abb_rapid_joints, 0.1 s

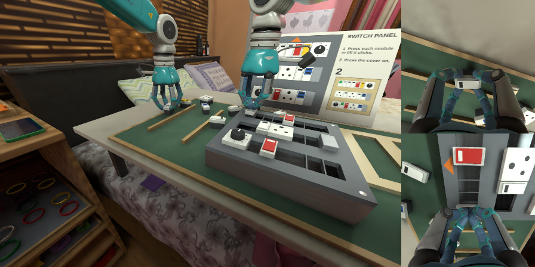R joints 93 17 -81 55 95 -84 -63, 551 -22 86, 1 0 -100, -48 88 0, 3, tips 0 -8 122, 8 0 122, 0 8 122, -8 0 122. L joints 99 35 -120 54 -52 64 73, 605 245 42, 0 1 -100, 68 73 1, 29, tips 0 21 122, 21 0 122, 0 -22 122, -22 0 122. Torso joints 391. Camera 165 22 207, 84 21 -50, 24 -97 0
T_ROB_R: MoveAbsJ [93.4,17.2,-80.6,54.7,94.8,-83.7,-63.1], vmax, fine, tool0;
T_ROB_R: g_MoveTo 3.2;
T_ROB_R: Set_thumb [0.0,-8.4,121.9];
T_ROB_R: Set_index [7.9,0.0,122.1];
T_ROB_R: Set_middle [0.0,8.1,122.3];
T_ROB_R: Set_ring [-7.9,0.0,121.6];
T_ROB_L: MoveAbsJ [99.1,35.2,-120.4,54.3,-51.7,63.7,72.7], vmax, fine, tool0;
T_ROB_L: g_MoveTo 29.1;
T_ROB_L: Set_thumb [0.0,20.7,122.4];
T_ROB_L: Set_index [21.2,0.0,122.4];
T_ROB_L: Set_middle [0.0,-21.8,122.1];
T_ROB_L: Set_ring [-22.2,0.0,122.0];
Set_torso [390.7];

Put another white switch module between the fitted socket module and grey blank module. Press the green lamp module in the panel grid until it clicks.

T_ROB_R: MoveAbsJ [91.6,15.9,-81.1,53.1,93.8,-82.4,-63.9], vmax, fine, tool0;
T_ROB_R: g_MoveTo 0.0;
T_ROB_R: Set_thumb [0.0,0.7,117.3];
T_ROB_R: Set_index [-6.0,0.0,113.6];
T_ROB_R: Set_middle [0.0,-5.8,113.8];
T_ROB_R: Set_ring [5.6,0.0,114.0];
T_ROB_L: MoveAbsJ [100.4,35.7,-119.7,55.1,-51.9,65.0,70.6], vmax, fine, tool0;
T_ROB_L: g_MoveTo 14.0;
T_ROB_L: Set_thumb [0.0,10.1,118.0];
T_ROB_L: Set_index [6.7,0.0,115.9];
T_ROB_L: Set_middle [0.0,-7.3,115.7];
T_ROB_L: Set_ring [-7.7,0.0,115.6];
